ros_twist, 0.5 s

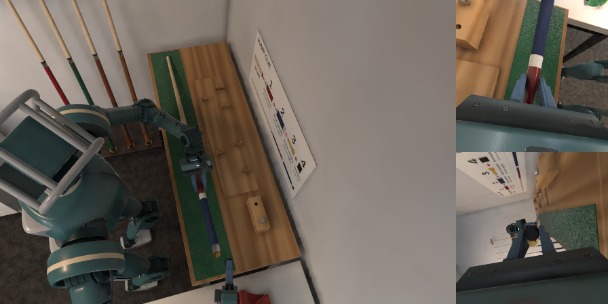R 427 -276 115, 28 96 -10, -1 -10 -99, 28. L 394 26 95, 0 -58 -81, -100 0 0, 24. Base. Camera 325 -412 1217, 16 44 -88, 97 -25 5

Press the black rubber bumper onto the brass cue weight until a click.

right_twist: {linear: {x: -0.058, y: 0.026, z: 0.009}, angular: {x: 0.00, y: 0.00, z: 0.02}}
right_gripper: {position: 0.000}
left_twist: {linear: {x: 0.000, y: 0.000, z: 0.000}, angular: {x: 0.00, y: 0.00, z: 0.00}}
left_gripper: {position: 0.001}
cmd_vel: {linear: {x: 0.000, y: 0.000}, angular: {z: 0.000}}
